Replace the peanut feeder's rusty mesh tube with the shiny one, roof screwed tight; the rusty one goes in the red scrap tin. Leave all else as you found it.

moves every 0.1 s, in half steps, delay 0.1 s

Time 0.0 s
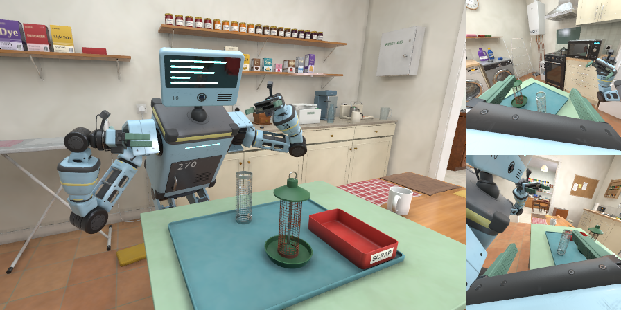C515 R429543460597507525526462411110e367615457 L528518491458507410413527542110e589573573

hold
R500496500 L500496500
R498486501e491484505 L498486501e498486501
R498472501e487470509 L499472503e496474502
R498462501e487460509 L499460503e496464502
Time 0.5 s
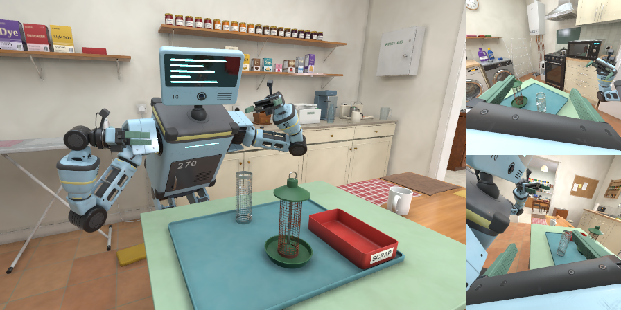C515 R429538460597507525526461411110e365611458 L528513492458507410413527542110e589570573

R500452500e485452501 L498452501e498456496
R500446500e484444495 L500444500499500498500e499450494
R500452500499500498500e488450499 L500450500e498454496
R501458502e493458504 L500458500e496460502
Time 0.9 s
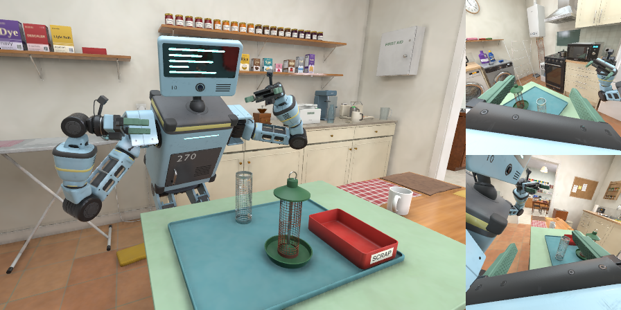C515 R429529460597507525526461412110e362600457 L528503492458507410414528542110e589560572

R501460502e496458502 L500460500e496462502
R500462500e497460504 L500462500e497464504
R499462498500500500500e497460504 L500462500e496464505
R500460500e497458504 L500460500e496462505
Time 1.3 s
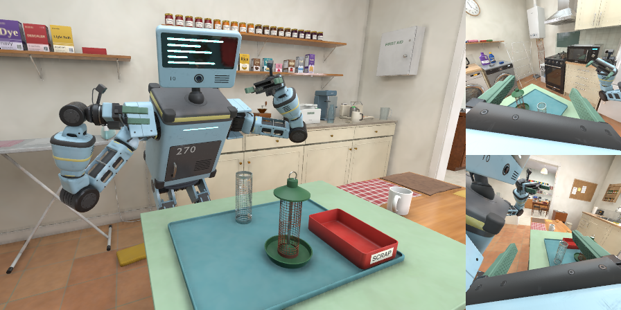C515 R429520460597506525526461412110e361591458 L528495492458507410414527542110e588551572

R500458500e496456505 L498458501e496460505
R500458500e496456506 L500458500e496460505
R500458500e496456506 L500458500e494460505
R500462500e496458509 L500460500e493462508
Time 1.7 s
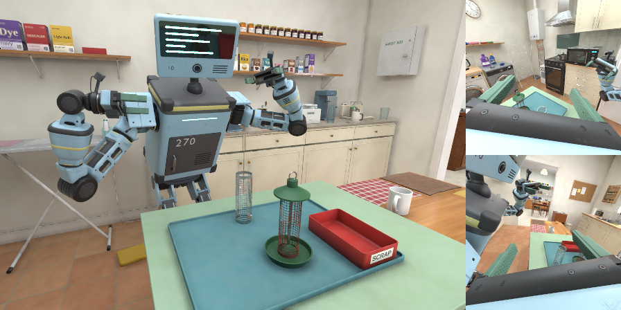C515 R429510461597506525526461412110e360582459 L528485492458507410414528542110e587542573

R500466500e497462513 L501466497e492466511
R501476497e501470520 L503478496e490474516
R503490496501500502500e497484517 L503492496501500502500e493488513
Re496494509
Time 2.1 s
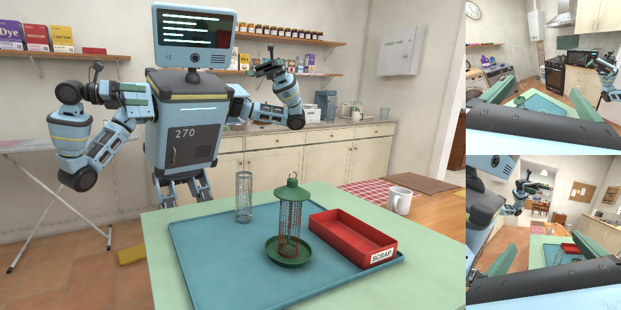C515 R429505460596507525526461412110e360575463 L528480491458507410414527542110e585536576

hold
hold
B501500500
L500498500 B510503503
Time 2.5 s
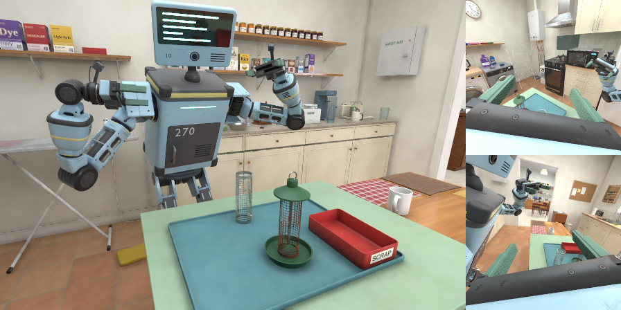C515 R429505460596507525526461412110e360575463 L528481491458507410413527542110e585537576

B524508508
B539513513
R512502492 B547516515
B549517515
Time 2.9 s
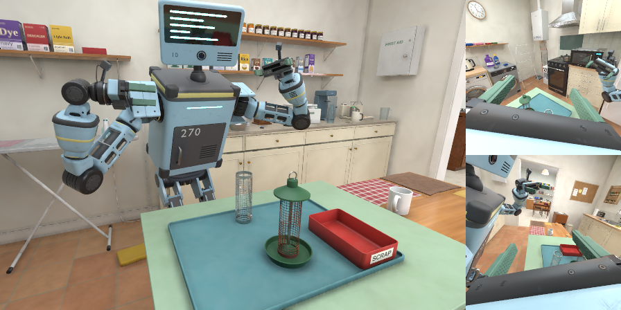C515 R445505450596507528529461412110e375575450 L543481484461507408412527539110e596537571

B543515514
B531511510
B515505505
hold
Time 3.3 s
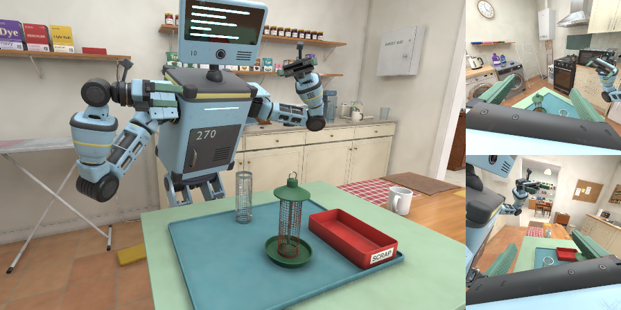C515 R461506440595508532532462413110e390575439 L558481477464507407411526537110e608537566

hold
hold
hold
hold
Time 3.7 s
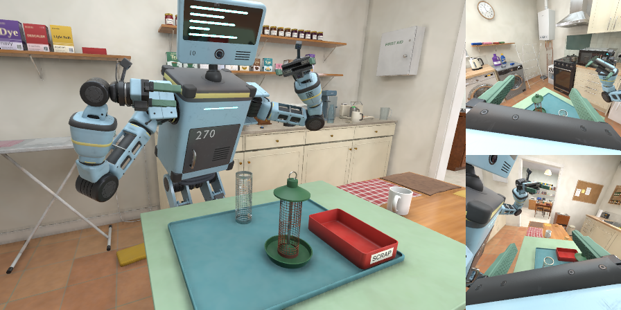C515 R459505441595507531532461413110e390575440 L556481479464507407411527537110e607537566

hold
hold
R504498495506500504460 L502504495501500502482
R513498486514498506460 L508508485
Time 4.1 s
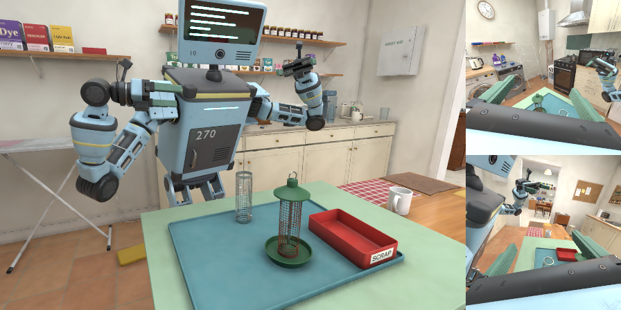C515 R460505441595508532532463413108e389575439 L556481478464507407411526537100e607537566

R520496478524498508460 L511512477502500504500
R525494474532496510463 L511514469503500505500
R532492466541496515500 L515518463504498507500
R542490459549494517500 L518524455504498507500
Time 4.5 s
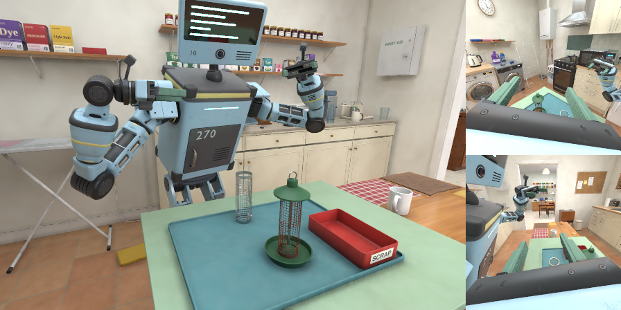C515 R466504434593507537538493408056e387569436 L559485470464507407409521537092e607539563

R553490455558494522500 L520530447505498506500
R565492451565494530500 L523534443506498508500
R577496454568494537500e514434448 L520538443506498508500
R587502460569494543500e536438443 L516544443506498508500
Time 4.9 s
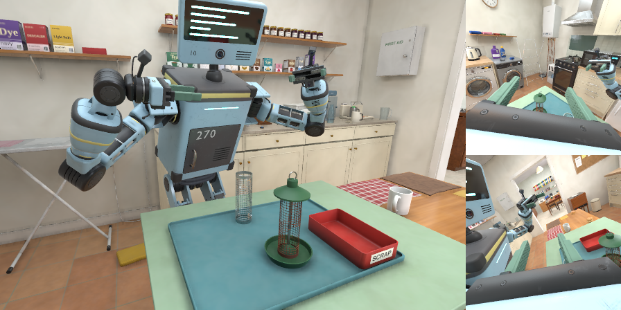C515 R479502425589508545539539416056e387557426 L563492460464509407408515537092e605544557

R595508467567496549500e559444443 L513548442508498507500
R601512473564496555500e576450446 L509550444509498504500
R605518485560498559500e587454451 L505550448509498504500
R604526492554502562500 L503554449509498504500
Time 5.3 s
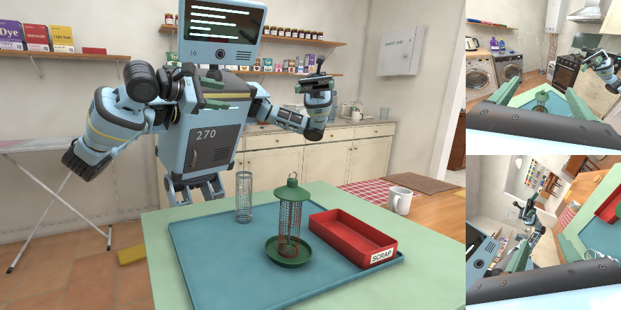C515 R500505419582519554515584448056e403546414 L565503447465514407407509536092e603549550

R603532499550506567500 L501554450508498503500
R599538505544510569500 L498556452508500503500
R593546506539514572500 L494560454508500503500
R589550506534520575500 L491560455508500503500
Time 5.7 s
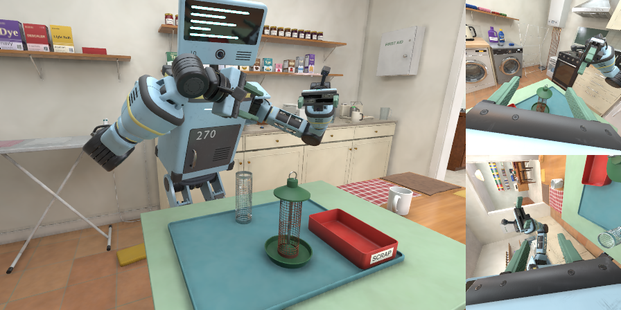C515 R524515419569542559459590485056e423535409 L565517435465520408407504537092e599553545

R579554505527526576500 L489560456509500500500
R569558503522530574500 L488562459509500500500
R558560495517536572500 L484562461509500500500
R547560487510542571500 L481562463509500500500
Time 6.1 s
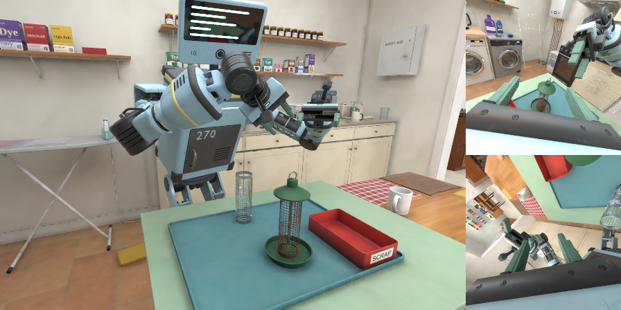C515 R539528418552567553417554513056e441524409 L562531426465526410407501537092e595558539

R534556478503548568500 L478562466511500499500
R524554472498552566500 L476564467510500497500
R515546463493558562500 L473564469510502497500
R506538454488562556500 L472566472510502497500
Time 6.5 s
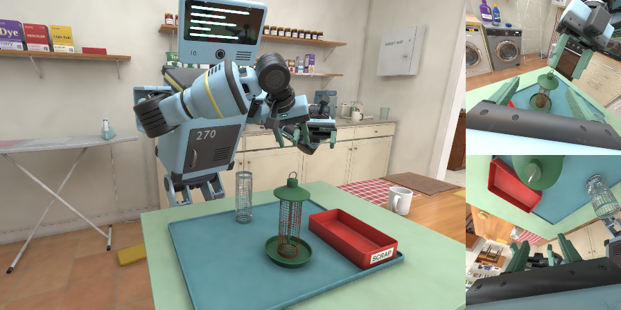C515 R543539411532588534414513549056e454514412 L556545419464533413408500538092e591561534

R495528446484564548500 L473564473509502495500
R489520443482562543500 L472560476507502496500
R486512446481558537500 L474552480507502496500
R484508452481550532500 L476548483507502496500
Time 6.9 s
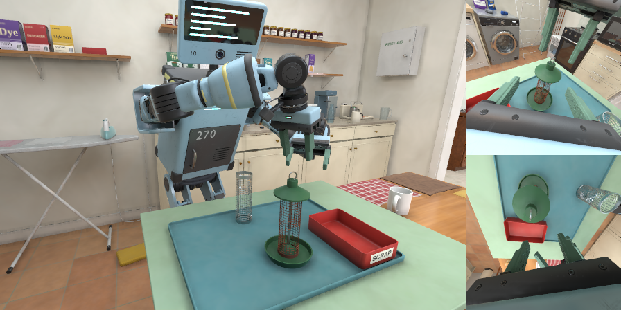C515 R541543401515598514439499579056e462507417 L551556415464538415408500540092e586565530

R486506460483542524500 L482538487505502497500
R488504468487534518500 L486530489
R491502478491522513500 L489520492502500499500
R495500487494514510500 L490516494504500498500
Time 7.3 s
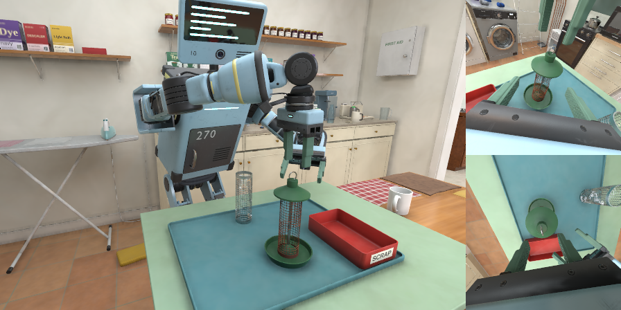C515 R539544394502600502461499592056e467504420 L547563412463541417409500540092e584567528

R499500494 L494508496
R499500498498502501500
hold
L501500502
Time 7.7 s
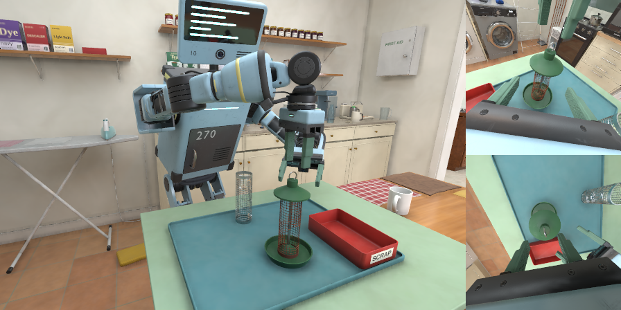C515 R538544393500600500464500593056e468504421 L547564412464542417409501540092e583567528

L500502500
R498502501500506500500 L496514493
R496506502500514500500 L492528484
R494510501500522500500 L485548471
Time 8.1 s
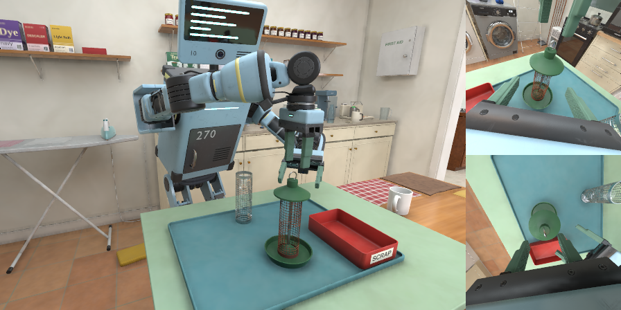C515 R538544393500600500471500596056e467504421 L546569409464542417409501540092e582568527

R492514502500526500500 L478560462
R494528501500520500500 L475566455
R496542502500510500500 L475562450
R498546501 L476552449
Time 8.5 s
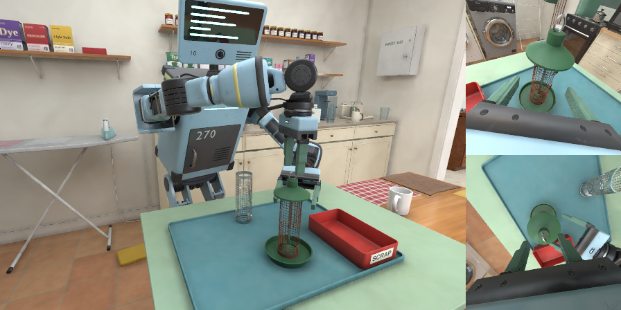C515 R537550393500600500483500599056e465507419 L541581401463543417409500541092e574571521

R499540498 L480540452
R500532500 L484524463
R500524500 L487516475
R500512500 L494506488
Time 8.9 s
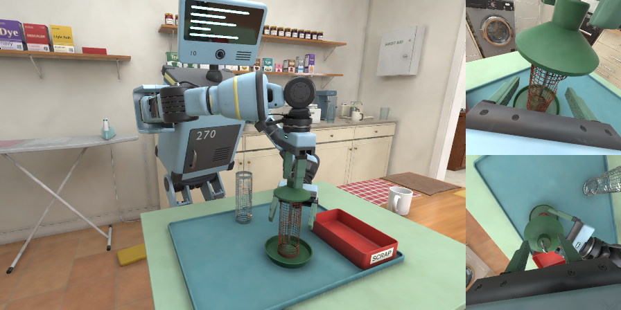C515 R537557393500600500483500599056e464511418 L537588392463543417409501541092e568570514

L498502496
hold
hold
R501500502500500500460 L499502498501500502460
R504500503500500500460 L495502496501500502460
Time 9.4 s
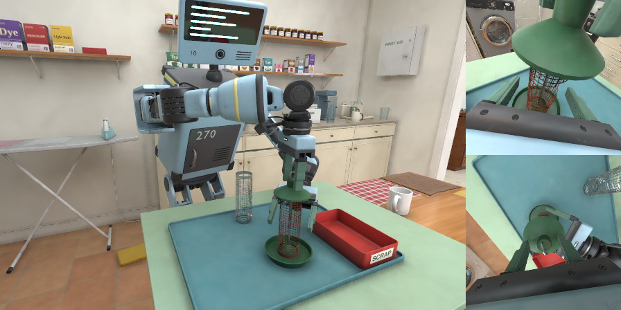C515 R537558393500600500483500599056e464511417 L537588392463543417409500541090e567570513

R504502503500500500460 L496502497500500500460
R501500502500500500460 L499500498500500500472
L500500500
hold
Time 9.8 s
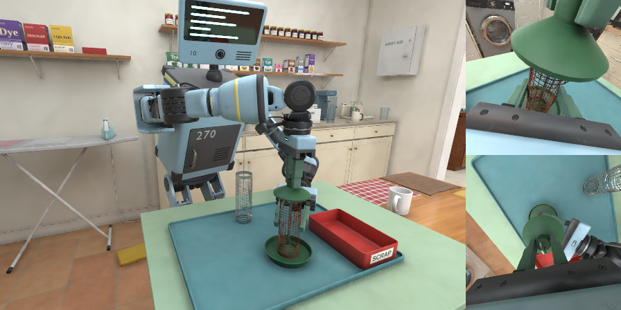C515 R537558394500600500483500599027e464511418 L537588391464543417409500540055e567570513

R500500500
hold
L498500501500500500490
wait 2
R500500500500454500500 L498504501
R500500500502406499500 L498506501
R499500498502388499500 L498508501
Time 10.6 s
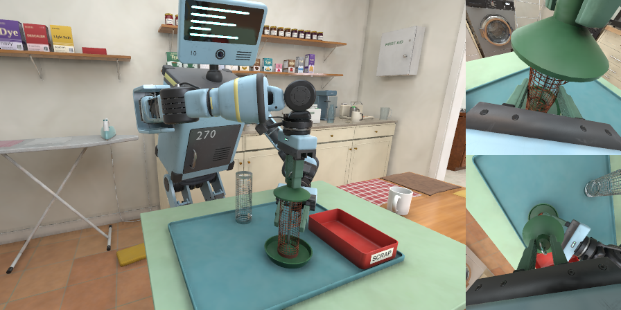C515 R537558394500600500460500592027e464511418 L537588391464542417408500540055e567570513

R499500498503386501500
R499500498501386502500
R501500497500386500500
R501500497502386499500
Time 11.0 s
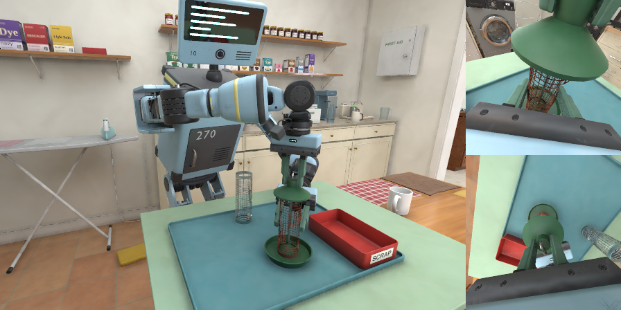C515 R537558394500600500405500531027e464511417 L536588391464542417408500540055e567570513

R502500499502386499500
R502500499500386500500
R502500499500386500500
R502500499502386499500
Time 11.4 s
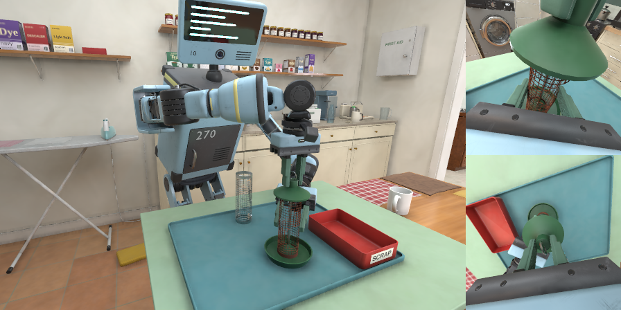C515 R537558394500600500421500439027e464512418 L536588391464542417409501540055e567570513

R502500499502386499500
R504500498502386499500
R504500498502386499500
R503500501502386499500
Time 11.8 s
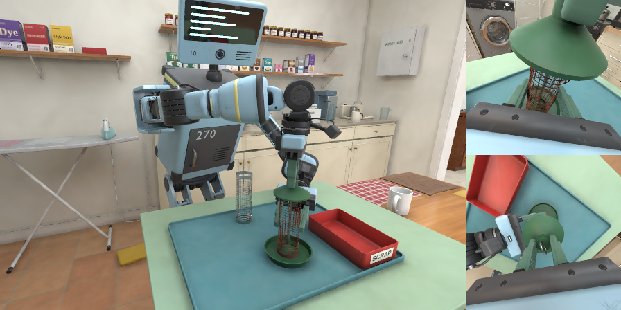C515 R537558393499600499494499400027e465512418 L536588391464542417409501540055e567570513

R503500501502386499500
R503500501504386498500
R503500501504386498500
R503500501502386499500
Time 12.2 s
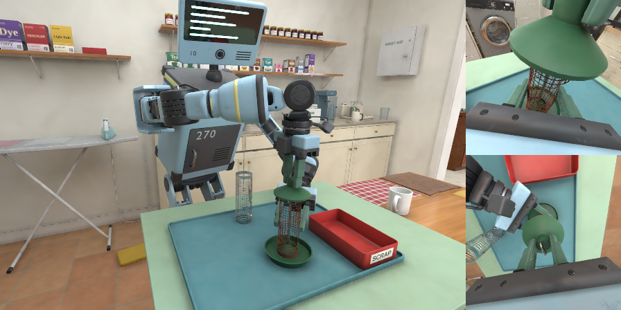C515 R537558393500600499571499430027e464512417 L536588391464542417409500540055e567570513

R503500501503386501500
R503500501503386501500
R501500502503386501500
R501500502503386501500
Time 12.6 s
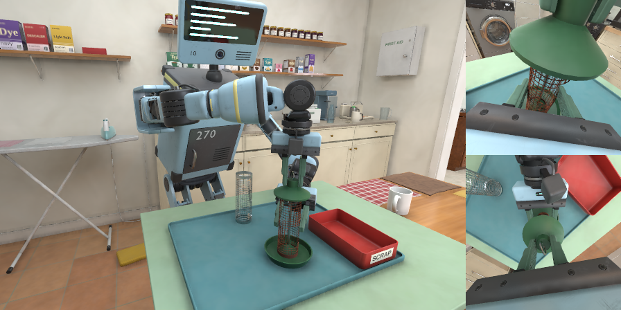C515 R537558393500600500600500507027e464512417 L536588391464542417409500540055e567570513

R501500502503386501500
R501500502502390499500 L500508500
R501500502500424500500
hold
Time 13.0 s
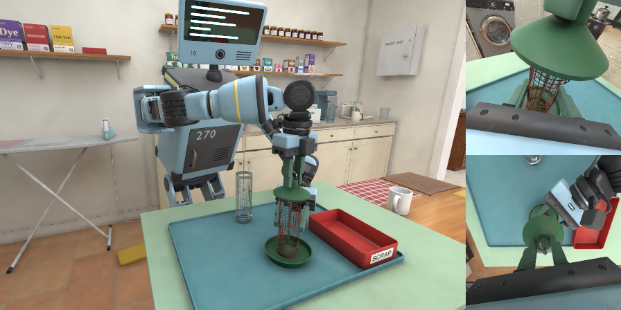C515 R537558393500600500571500570027e464512417 L536588391464542417409500540055e567570513

R501500502500494500500
hold
R500500500502504499510
R500500500500540500500
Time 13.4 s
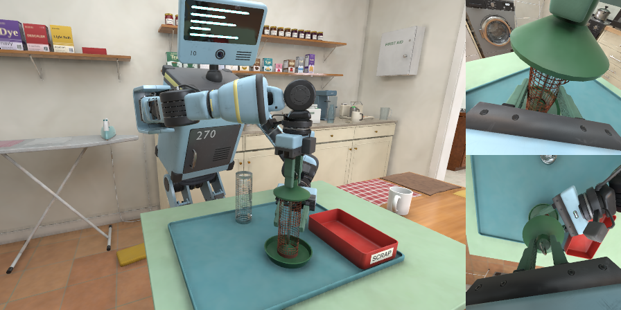C515 R537558393500600500567500574027e464512417 L536588391463542417409500540055e567570513

R500500500500586500500
R502500499500612500500 L500508500500500500500
R502500499500618500500
R500502500500618500500
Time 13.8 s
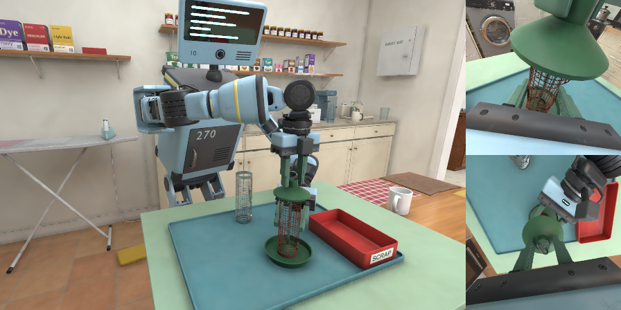C515 R537558394500600500598500519037e465512418 L536588391463542417409500541055e567570513

R499502498500618500500
R499502498500618500500
R500500500498618501500
R500500500498618501500
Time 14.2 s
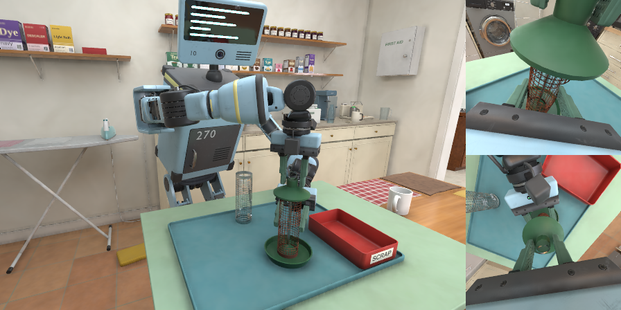C515 R537558394500600500570500428037e464513417 L536588391463542417409500541055e567570513

R499500498500618500500e500492500
R499500498500618500500
R501500497500618500500
R502502499500618500500
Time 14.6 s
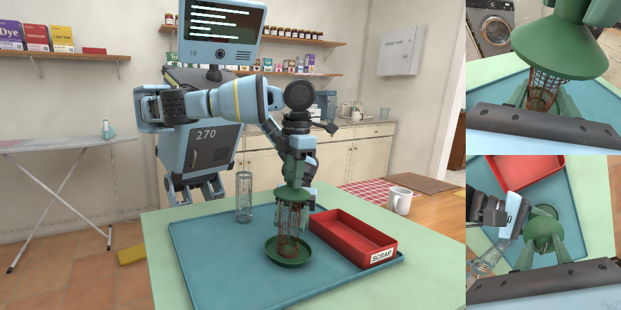C515 R537557394500600500500500400037e464512418 L536588391463542417409500541055e566570513

R500500500498618501500
R500500500498618501500
R500500500500618500500
R499502498500618500500
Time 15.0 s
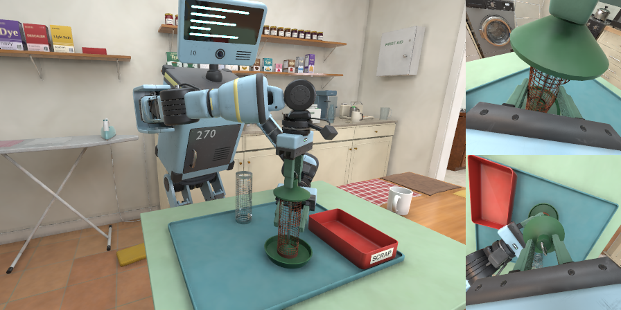C515 R537558394500600500422500437037e464512418 L536588391463542417409500541055e566570513

R499502498498618501500
R502500499498618501500
R502500499500618500500
R500500500500618500500
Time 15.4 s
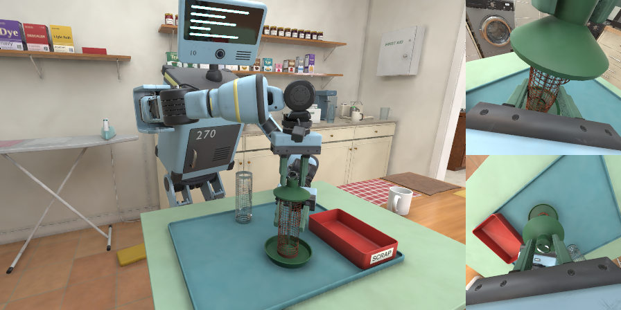C515 R537558394500600500402500520037e464512418 L536588391463542417409500541055e566570513

R500500500500618500500
R500500500500618500500
R499500498500616500500
R499502498501578502500
